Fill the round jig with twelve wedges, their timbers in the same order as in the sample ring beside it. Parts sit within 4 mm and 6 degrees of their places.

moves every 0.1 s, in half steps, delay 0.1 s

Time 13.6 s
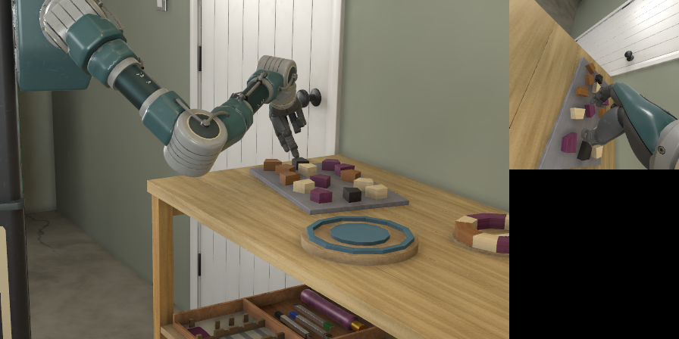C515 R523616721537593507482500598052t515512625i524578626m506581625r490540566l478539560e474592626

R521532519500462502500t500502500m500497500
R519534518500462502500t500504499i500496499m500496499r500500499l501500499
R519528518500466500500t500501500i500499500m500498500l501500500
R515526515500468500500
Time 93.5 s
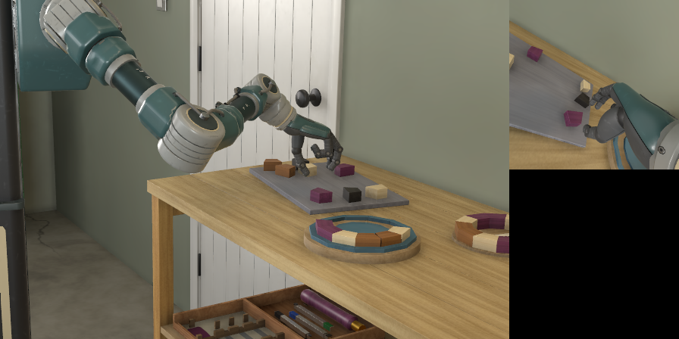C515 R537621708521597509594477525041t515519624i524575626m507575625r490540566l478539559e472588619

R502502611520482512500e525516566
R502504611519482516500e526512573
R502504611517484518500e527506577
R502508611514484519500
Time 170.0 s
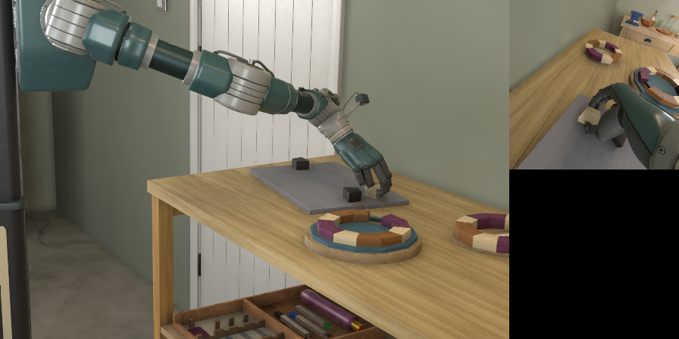C515 R573636720534592521553500415030t515523624i524569626m506569625r490540566l478539559e493572667

Rt500507499i500497499m500497499r500500499
Rt501515496i499494498m500494497r500500497l501501498
Rt502520495i499491498m499491497
Rr500500497l501501497
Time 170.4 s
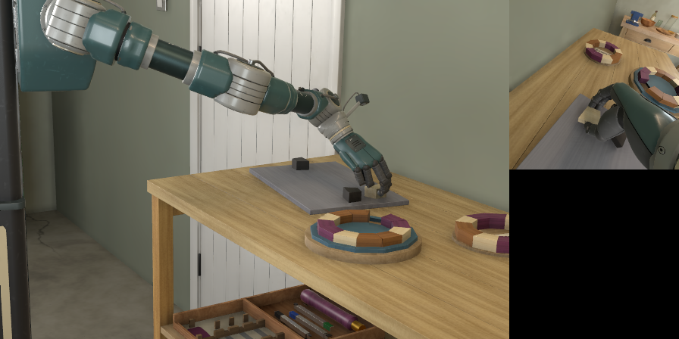C515 R573636720534592521553500415028t515525624i524568625m506568625r490540564l479539558e493572667

Rt502518495i499490498m500491497r500500497
Rl500500498
Rr500500497l500500498
Rl500500498
Rr500500497l500501498
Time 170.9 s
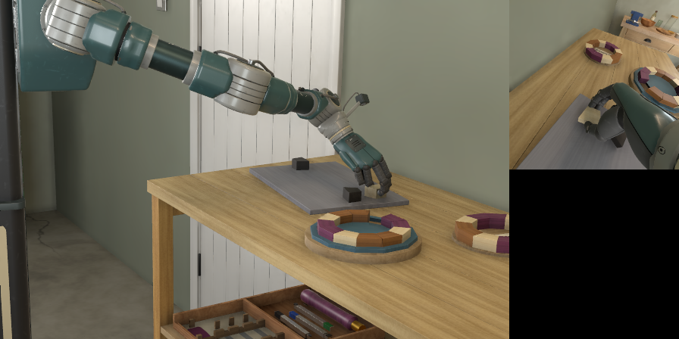C515 R573636720534592521553500415027t515526624i524567625m507568625r490540560l479540555e493572667

R498494502
R498486502r500501498l500501498
R498472500
R498460500e507478493
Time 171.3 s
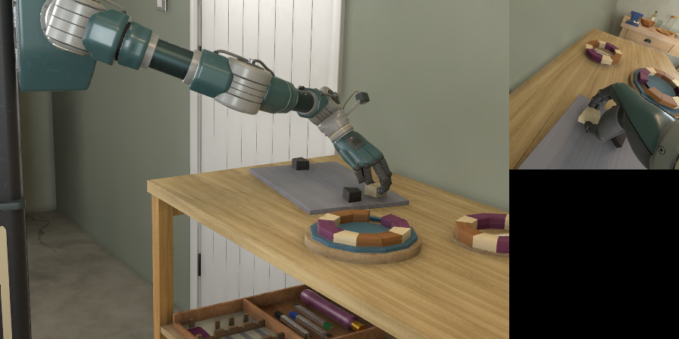C515 R573634720534592521553500415027t515526624i524567625m507568625r491541558l479541553e493572667

R497458493500506500500r499501499l500501499e507476493
R492464478500516500500
R490474457502528500500
R489480443504536501500r500501499l500500499
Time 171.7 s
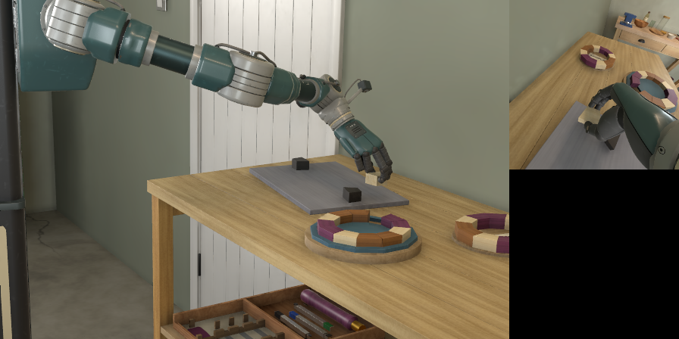C515 R572627717535592519547500412027t515526624i524567625m507568625r490542557l478542551e495568664

R487486432504540501500
R486490430502542502500
R488492430502542500500
R488494430504542501500e500496480
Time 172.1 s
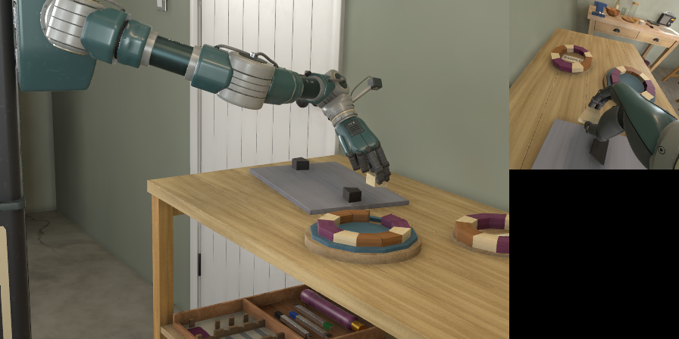C515 R571625703539592511521503402027t515526624i524567625m507568625r490542556l478542551e495568659

R486496428504542501500
R488494428502542500500
R488498428502540500500
R488498430502540498500
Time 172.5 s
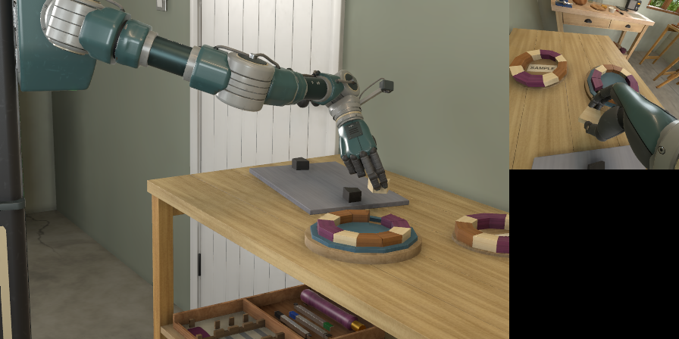C515 R569624688541591502492506401027t515526624i524567625m507568625r490542556l478542551e495567654

R487502432504540499500
R488502436502538498500
R489502443502534498500
R491504455502528498500
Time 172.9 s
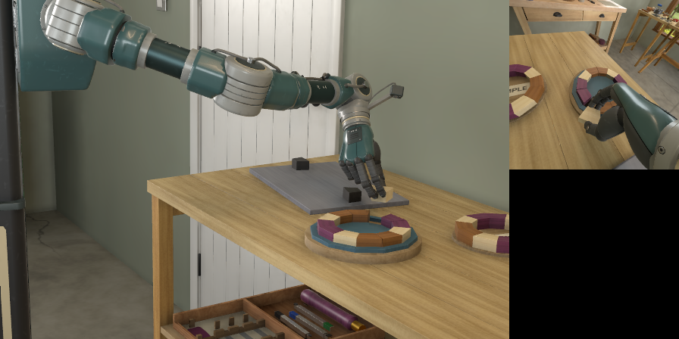C515 R567625674541591494466509406027t515526624i524567625m507568625r490542556l478542551e494569649

R493504466500522500500
R495504476500514500500
R495504487500508500500
R495504493500506498500
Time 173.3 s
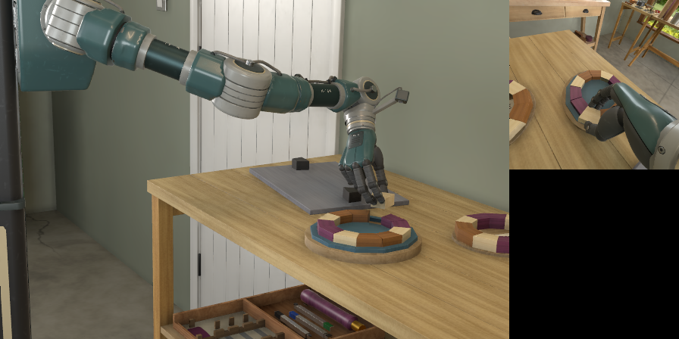C515 R567626667540591489453510412027t515526624i524567625m507568625r490542556l478542551e493569648

R496502497e502494502
hold
R498496502500500500500
hold
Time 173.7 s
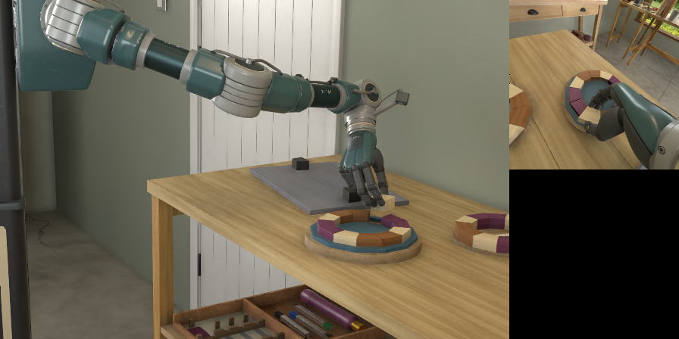C515 R567626666540591488452510413027t515526624i524567625m507568625r490542556l478542551e494569647

R496498501
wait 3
R496510501498500498500
R494522499499500496500
R493528496
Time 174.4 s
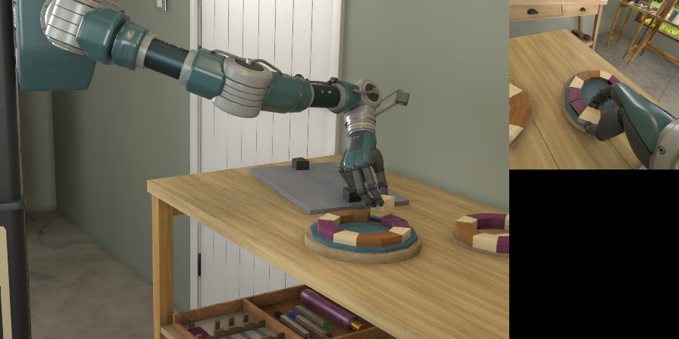C515 R566627666540591488452510413027t515526624i524567625m507568625r490542556l478542551e493569647

R493522493
R492516490
R490510488
R490504490498500500500
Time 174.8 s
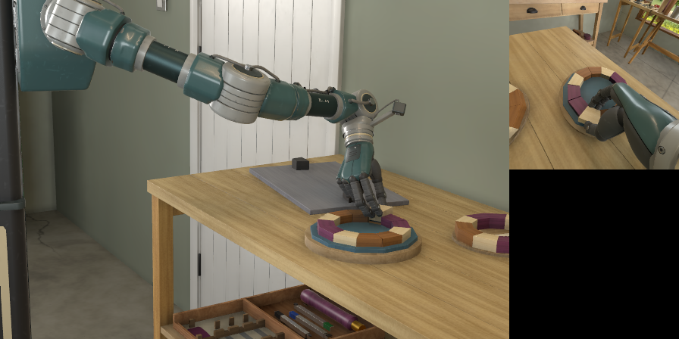C515 R566632665542590488452511413027t515526624i524567625m507568625r490542556l478542551e492572646

R492504490496500501500
R495502497493500505500
R498502502489500506500
R499504504489502506500
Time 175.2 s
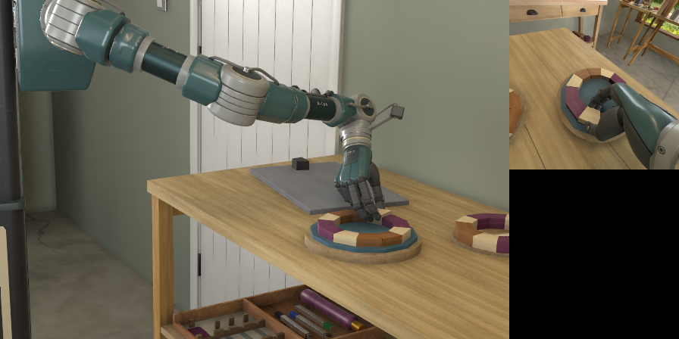C515 R565633663541590486452508413027t516525624i524567625m507567625r490542556l478542551e492572646

R499504506491502506500
R499500504
R499500504t502515496i499493498m499494498
Rt501505499i500498499m500498499
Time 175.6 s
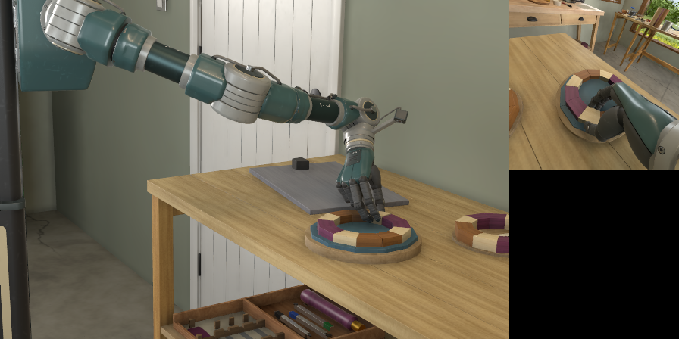C515 R565634664537591480451501413027t516525624i524567625m507567625r490542556l478542551e493573652

Rt500499500i500501500m500501500
Rt500499500i500501500m500501500
Rt500498500i500502500m500502500
Rt500498500i500502500m500503500
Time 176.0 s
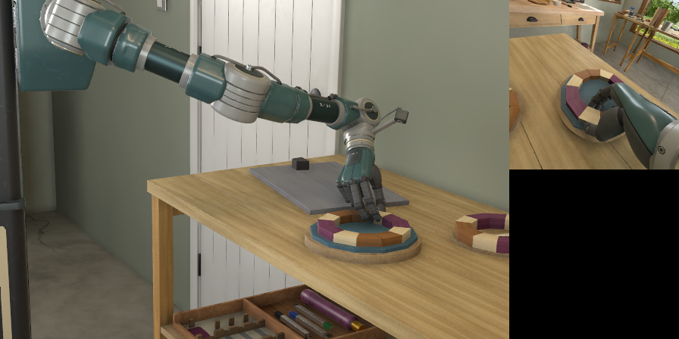C515 R565634664537591480451501413030t516523624i524569625m507568625r490542556l478542551e493573652

Rt500495500i500506500m500506500r500499502l500499501
Ri500505500m500507500r500497503
Rt499498500m500506501r500498506l500499504
Rm500505501r500499504l501499503
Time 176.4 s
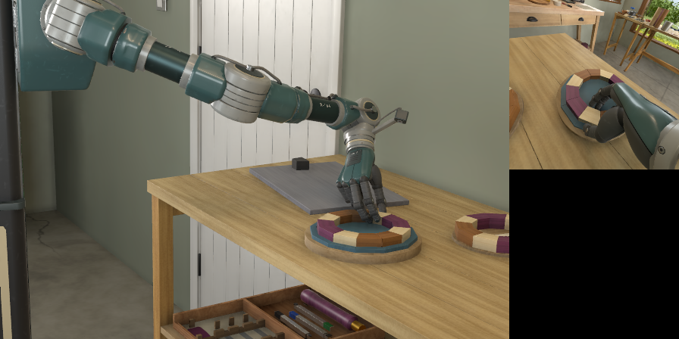C515 R565634664537591480451501413039t516519624i524574625m507573624r490541557l478541551e493573652

R496498499498500500500r500500503l501499506
Rr500500502
Rr500500502l501499504
Rm499501501r500500502l500500502
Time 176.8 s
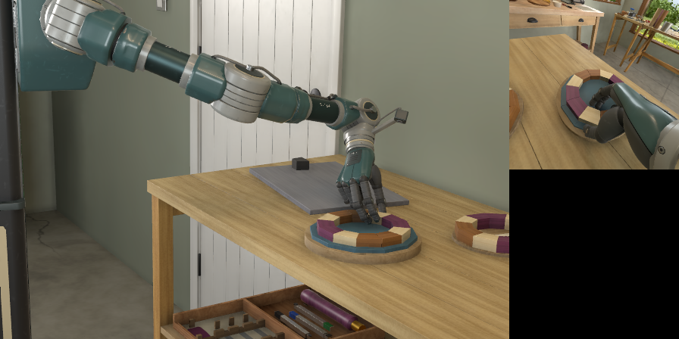C515 R565634664537591479451500413041t515519624i524575625m507577625r490540562l478539557e493573653

Rm499500501r500500502
Rr500500502l500500501
Rr500500502
Rm500499500
hold
R498496502t500494500i500506500m500506500
R498488502t500491500i500508500m500509500
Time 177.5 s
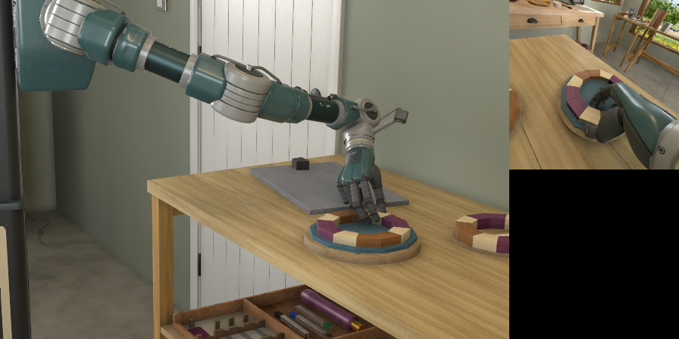C515 R565634664537591479451500413041t515519624i524575625m506576626r490540566l479539559e493573653

R498476502m500509500
R496464501m500503500
R496456501500494498500
R492452500500484500500m500498500
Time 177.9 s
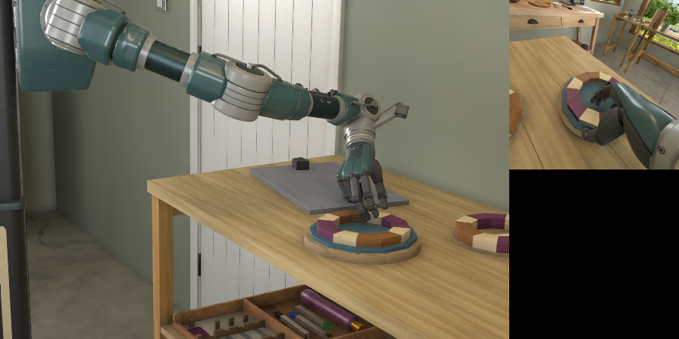C515 R565631664537591479451500413057t515511624i524582625m506585626r490540566l479539559e493571651

R486448499500472500500
R476442497500466500500e492472427
R466440497500462500500e488466420
R458442497500462500500
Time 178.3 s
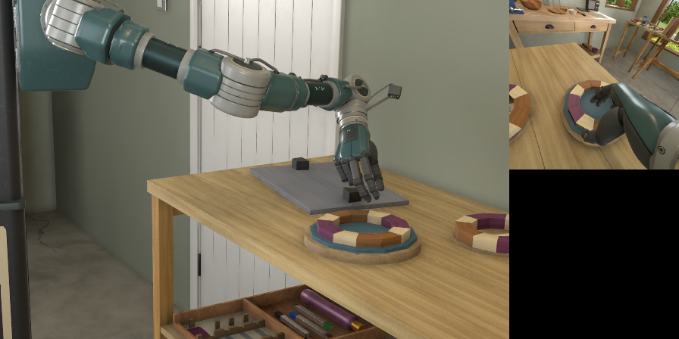C515 R563620664540590486466500406057t515510624i524582625m506583626r490540566l479539559e493567640

R453446501500462500500
R451448500502462500500
R449450500502460502500
R445454497500460502500
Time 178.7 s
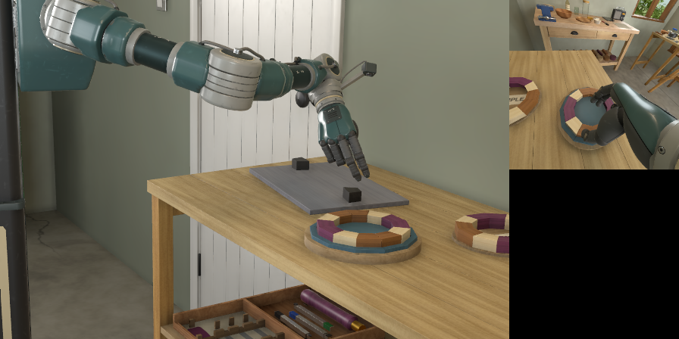C515 R555609664543590497492500400057t515510624i524582625m506583626r490540566l479539559e488561624

R443458499500462500500
R441460498500462500500
R443464499500464500500
R447468499500466500500
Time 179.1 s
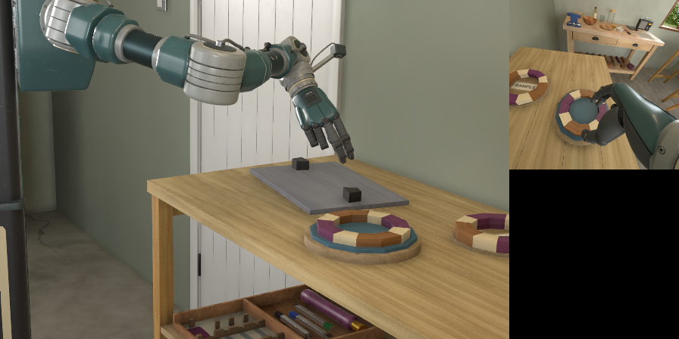C515 R544601663542590508519500402057t515510624i524582625m506583626r490540566l479539559e482557611

R455472501500472500500
R463478501502476500500
R473484501502484500500e477484473
R484492501500490500500e487486485
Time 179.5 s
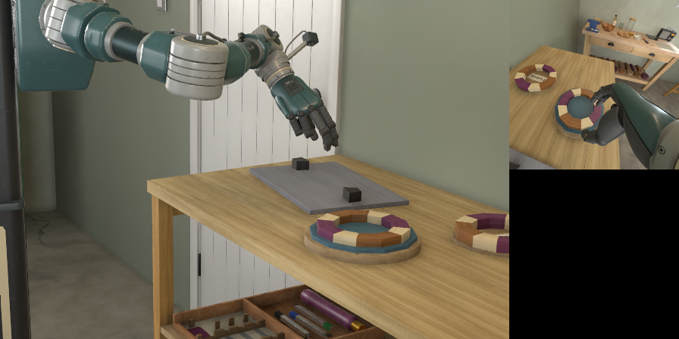C515 R535595663539590517539500408057t515510624i524582625m506583626r490540566l479539559e475554602

R491494502
R495498503500498502500
hold
R498500500500500500500
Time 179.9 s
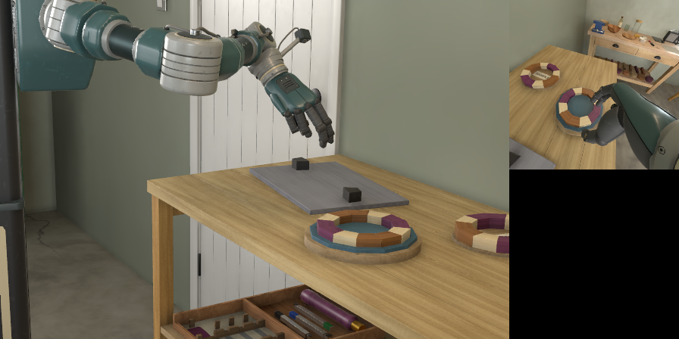C515 R533594663538591519543500410057t515510624i524582625m506583626r490540566l479539559e474552600

hold
R496500501
hold
hold
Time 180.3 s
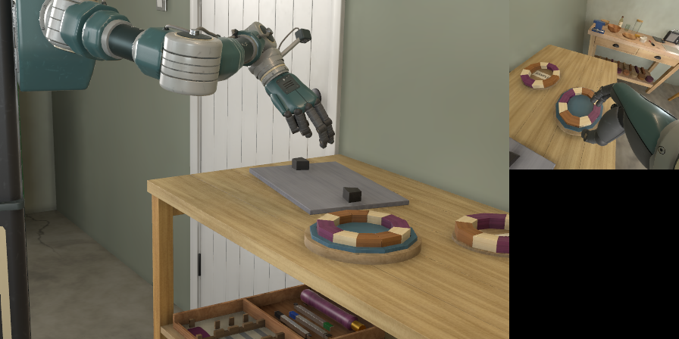C515 R533594663538591519543500410057t515510624i524582625m506583626r490540566l479539559e474552600

R498498502
hold
hold
hold
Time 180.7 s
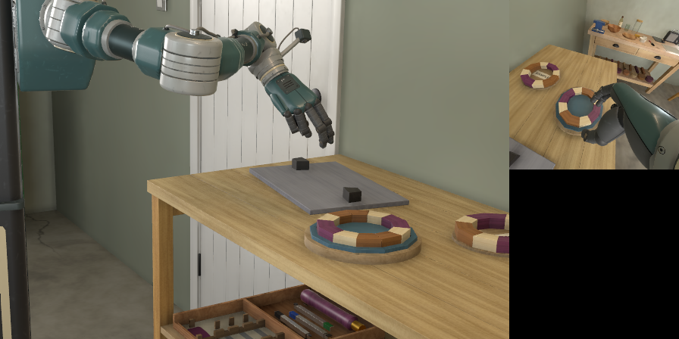C515 R533594663538591519543500410057t515510624i524582625m506583626r490540566l479539559e474552600

hold
hold
hold
hold
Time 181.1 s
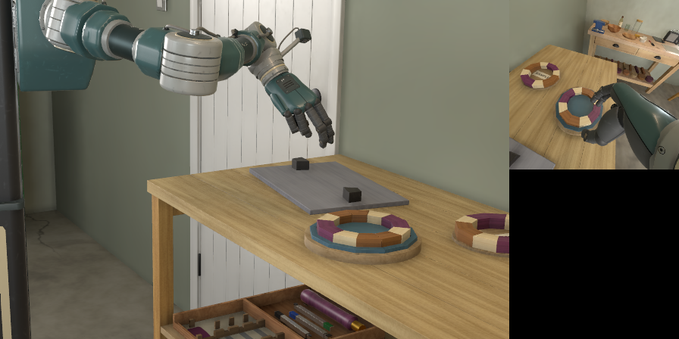C515 R533594663538591519543500410057t515510624i524582625m506583626r490540566l479539559e474552600

done
